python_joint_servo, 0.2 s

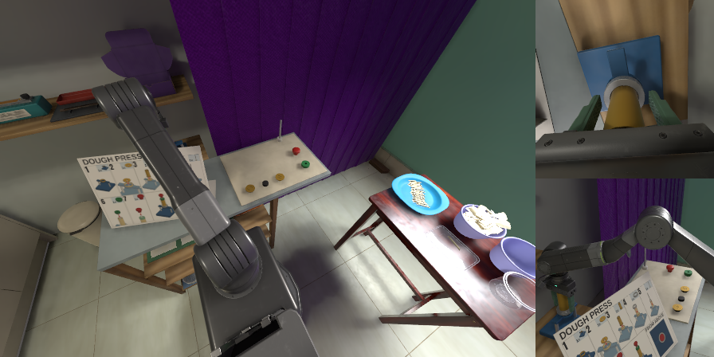R joints -15 66 38 0 76 -68, 765 118 124, 0 0 -100, 99 -13 0, 69. Torso joints 500. Base. Camera -99 -32 715, 56 -27 -79, -44 -90 0
arm.servo_j([-0.258, 1.144, 0.670, -0.001, 1.321, -1.187])
arm.gripper.move(0.069)
torso.move(0.500)
base.move(0.000, 0.000, 0.000)

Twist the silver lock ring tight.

arm.servo_j([-0.258, 1.144, 0.671, -0.001, 1.320, -1.186])
arm.gripper.move(0.063)
